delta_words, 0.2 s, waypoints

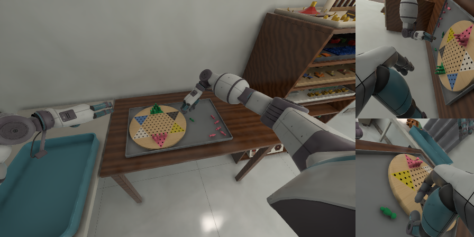R 66 619 652, -20 98 0, -77 -15 -62, 9, tips 24 37 133, 26 79 135, 9 55 93. L -373 419 422, -11 66 75, -92 22 -32, 119, tips 21 14 152, 30 -130 154, 6 -130 154. Base. Camera 685, 0 72 69, 100 0 0

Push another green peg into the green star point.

R right 22 down 20 near 3 tipnear 4 ccw 1 tipright 6 open 1t500499500i500500500m500500500 L right 0t500500500i500500500m500500500 B500500500
